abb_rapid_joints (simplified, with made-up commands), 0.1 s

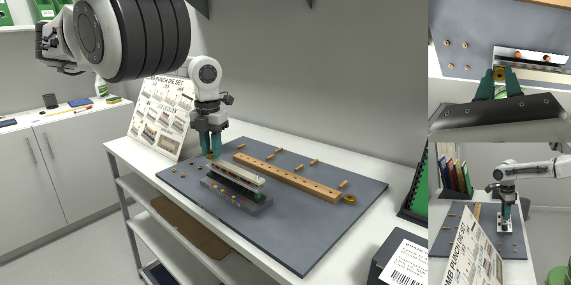R joints -96 89 108 121 -80 -76 135, 598 204 116, 0 0 -100, 31 -95 0, 25. Torso joints 485. Base. Camera 169 -333 443, 58 71 -40, 75 -66 -7
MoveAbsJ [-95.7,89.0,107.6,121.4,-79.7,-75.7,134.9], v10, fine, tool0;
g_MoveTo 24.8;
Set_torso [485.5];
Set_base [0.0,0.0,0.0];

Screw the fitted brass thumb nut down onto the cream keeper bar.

MoveAbsJ [-95.2,90.2,108.5,121.3,-80.2,-74.2,155.9], v50, fine, tool0;
g_MoveTo 36.8;
